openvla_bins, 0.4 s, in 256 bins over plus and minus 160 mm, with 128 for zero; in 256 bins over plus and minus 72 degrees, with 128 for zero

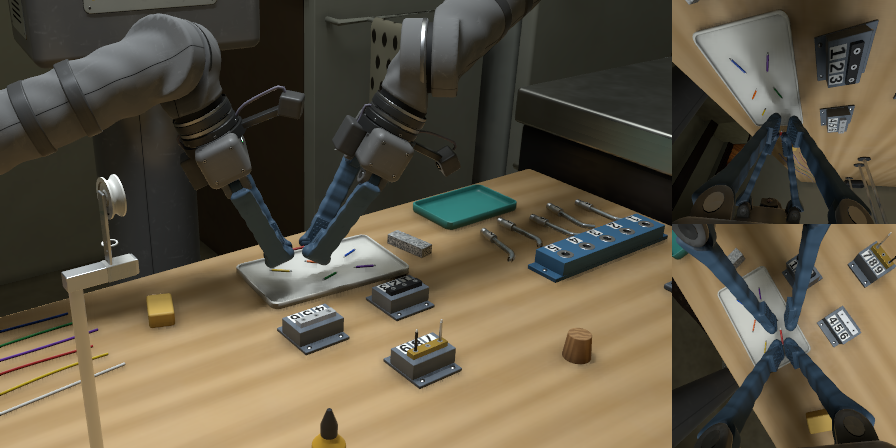R -68 31 953, 40 80 45, 18 42 -89, 1. L -22 26 957, -50 82 29, 18 42 -89, 11. Camera 482, 1 -91 -42

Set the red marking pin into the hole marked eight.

128 128 128 128 128 128 1 123 129 129 128 128 128 23
